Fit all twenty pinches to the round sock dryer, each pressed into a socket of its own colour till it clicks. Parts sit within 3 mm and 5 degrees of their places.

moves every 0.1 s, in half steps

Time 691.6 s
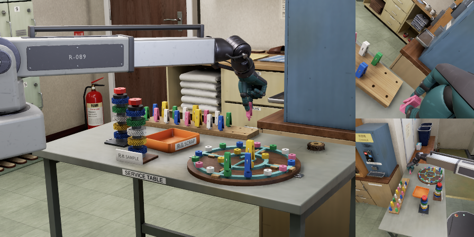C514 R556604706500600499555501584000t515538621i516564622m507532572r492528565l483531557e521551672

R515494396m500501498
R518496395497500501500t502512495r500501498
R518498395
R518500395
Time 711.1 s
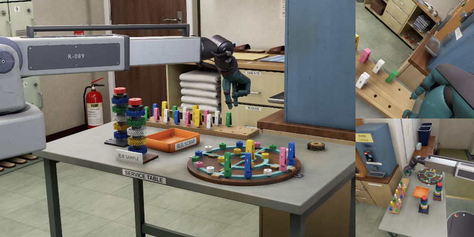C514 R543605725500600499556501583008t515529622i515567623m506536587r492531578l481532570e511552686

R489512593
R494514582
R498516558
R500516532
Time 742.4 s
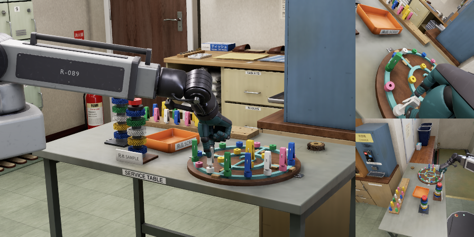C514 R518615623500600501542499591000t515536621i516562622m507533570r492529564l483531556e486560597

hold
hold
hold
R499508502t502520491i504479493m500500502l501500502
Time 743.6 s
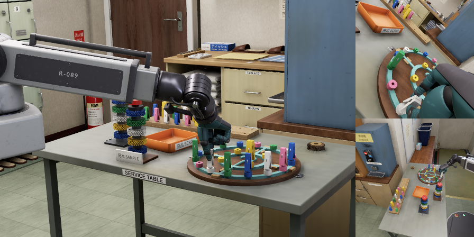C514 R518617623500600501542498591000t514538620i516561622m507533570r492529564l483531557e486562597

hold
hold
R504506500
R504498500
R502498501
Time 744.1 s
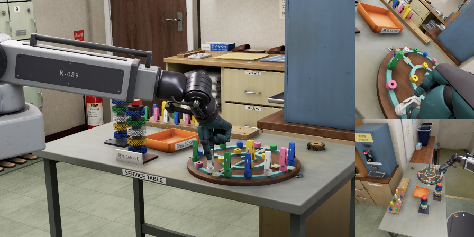C514 R518616623500600501542499591000t514537620i517561622m507533570r492529564l483531557e486562597

R502498501
hold
hold
R502502501t505529485i505471488
R502504501t501510496i501490497
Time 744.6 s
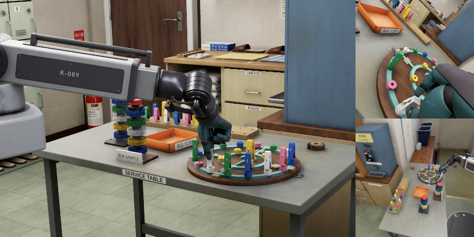C514 R518616623500600501542499591000t514537620i516561622m507533570r492529564l483531557e486561597

Rt500499500i500501500r500500501
Rr500500499
R502492501t500499500r500500499
R501476503i501500500r500500499
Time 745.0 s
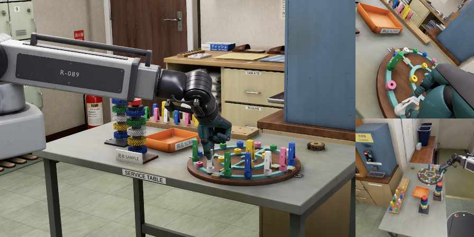C514 R518615623500600501542499591000t514535621i516563622m507533570r493529565l483531557e486561597

R501456513t500498499i500502500
R500442530t500497499i500503500
R500454563500502500500i499502500
R498474592500504500500t500495501i499503500m500500506r499500503l499500506
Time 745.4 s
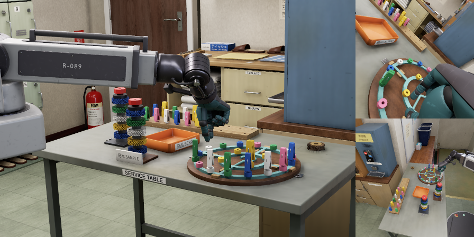C514 R518605633500600500543500590002t514532620i516565622m507533570r493529565l483531557e485553603

R498488608500504500500t501494502i499503501m500501506r499501509l499500505
R498494610502504501500m500502508l499501509
R498498610502504501500i499501500m500501505l500500504
R498500608501506498500m500500507r499502506l500501507
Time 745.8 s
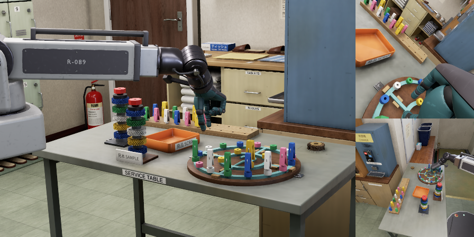C514 R517604657500600500545500589009t515527622i515568623m507534579r492530573l482531565e484551622

R498502608501506498500m499501507r500501503
R498502610m499502507r500501503
R498502610502504501500m500501503r500500501l500501502
R498500610502506501500m500501502l500501502
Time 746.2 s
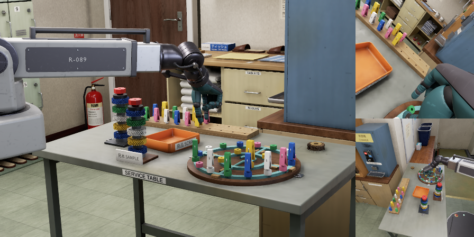C514 R516604680500600500549500587010t515527622i515568622m506535586r492531577l482532569e484551641

R499500610m500501501r500500501
R498502608501504498500
R498502608501504498500l500500501
R498502608502504501500
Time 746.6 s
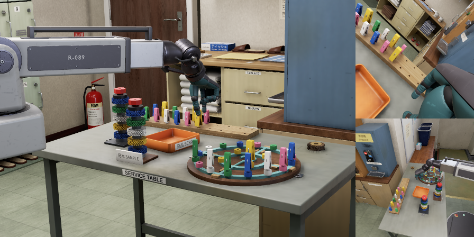C514 R516604704500600499551500586010t515527622i515568622m506536587r492531578l482533570e484551662

R498504608502504501500
R498504608503506499500
R498506608
R499508606500504500500
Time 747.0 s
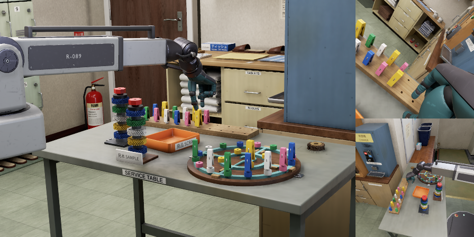C514 R515605728500600500554500584010t515527622i515568622m506536587r492531578l482532570e485552683

R499510597500504500500
R499514586
R499518560
R501516535
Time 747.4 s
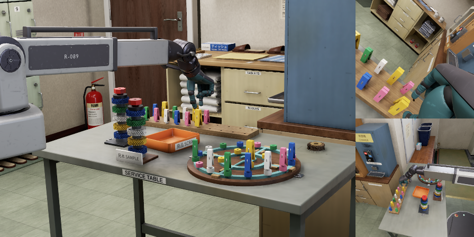C514 R515608744500600499555501583010t515527622i515568622m506536587r492531578l482532570e485555700

R501510513
R501504503
hold
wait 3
R502500496
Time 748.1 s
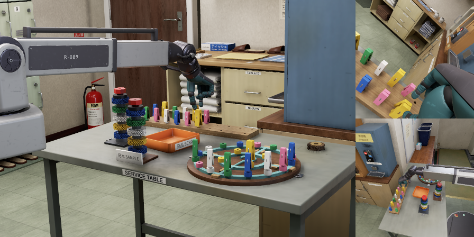C514 R515609745500600500555500583010t515527622i515568622m506536587r492531578l482532570e485556702

hold
hold
hold
R502508501
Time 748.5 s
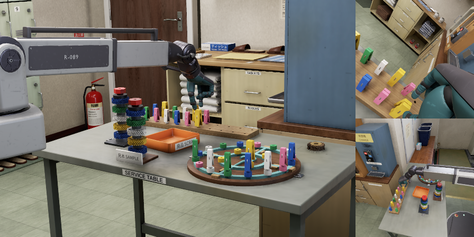C514 R515609745500600500555500583010t515527622i515568622m506536587r492531578l482532570e485556702

R502516505t500502500i500502500
R502522505t500505500i500499500
R502524501i500499500
R501522498t500505500i500499500
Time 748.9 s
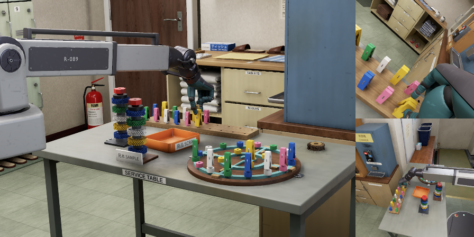C514 R515614746500600500555500583006t515531622i515568623m506536587r492531578l482532570e485560703

R501520498t500504500i500499500
R500516500t500504500
R502510501t500504500
Ri500499500
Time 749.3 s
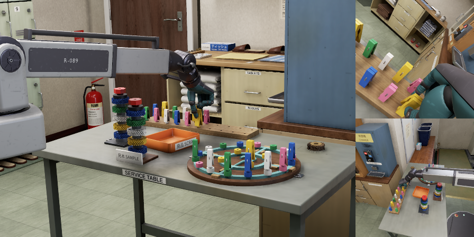C514 R515617746500600500555500583002t515535622i515567623m506536587r492531578l482532570e485563703

Rt500498500
Rt501509496i501491498m500499499r500500498l501500499
Rt503521490i504479494m500498496r500499496l501499496
Rt504531484i505470489l502499496
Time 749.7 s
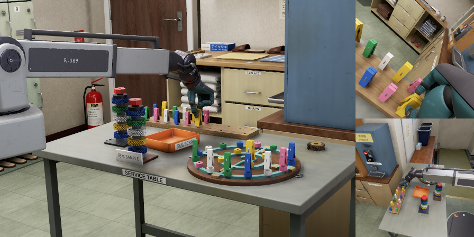C514 R515617746500600500555500583000t515537621i516565622m506535585r492531576l482532568e485563703

Rt504529485m500498496r500499496l502499496
Rm500498496r500499496l501499496
Rt505527486m500498496r500499496l501499496
Rt506527486m501499496r500499496l501499496
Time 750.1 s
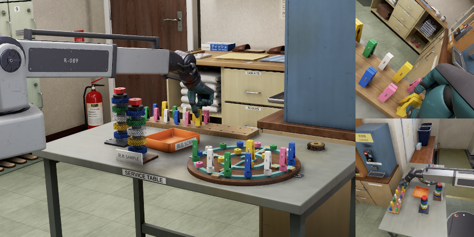C514 R515617746500600500555500583000t513538621i518565622m506533580r492529572l483531563e485563703

R501498498t506524488i501474491m501499496r500499496l501500496
R501490498t506520490i501479493m501499496r500499496
R502476496t506518492i501482495m500499496r500499496l500500497
R507458488t504515493i502485496m500499496r500499496l500500498
